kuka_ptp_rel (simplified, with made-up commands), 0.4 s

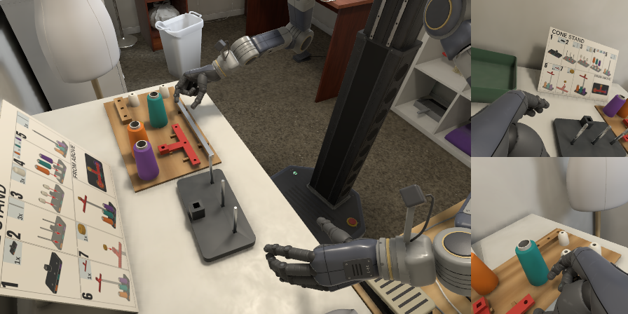R joints -41 -21 35 114 -24 -49 107, 469 -267 82, 70 30 -65, 39 -92 -2, 30, tips 15 16 124, 15 77 125, 6 44 74, -10 40 66, -22 39 60. L joints 65 65 -80 58 126 -62 -14, 573 298 171, -9 -82 -57, -99 11 0, 96, tips 15 12 123, 21 -106 124, 4 -106 125, -13 -107 122, -28 -104 102. Torso joints 608. Base. Camera 843 442 663, -44 -53 -72, -79 61 3

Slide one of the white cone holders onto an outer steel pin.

R: PTP_REL {A1 6.65, A2 -0.69, A3 -0.73, A4 -0.38, A5 -8.21, A6 -5.87, A7 10.98}
R: GRIP(30.1)
